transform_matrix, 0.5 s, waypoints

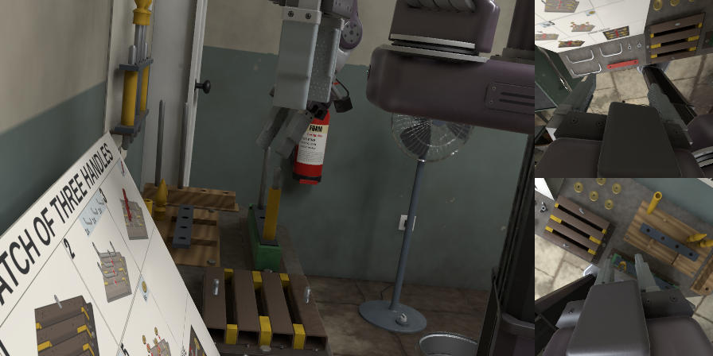R 295 4 207, 29 38 -88, 86 -50 6, 40. L 164 409 337, 1 0 -100, 0 -100 0, 94. Camera 33 987 386, 25 -94 -23, -95 -29 13
right matrix: 0.419 0.861 0.290 0.295 0.774 -0.505 0.381 0.004 0.474 0.065 -0.878 0.207; gripper: 0.040
left matrix: 1.000 0.000 0.009 0.164 0.000 -1.000 0.004 0.409 0.009 -0.004 -1.000 0.337; gripper: 0.094

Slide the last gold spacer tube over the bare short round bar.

right matrix: 0.683 0.618 0.390 0.460 0.538 -0.786 0.304 0.074 0.495 0.002 -0.869 0.121
left matrix: 1.000 0.000 0.008 0.165 0.000 -1.000 0.004 0.409 0.008 -0.004 -1.000 0.336
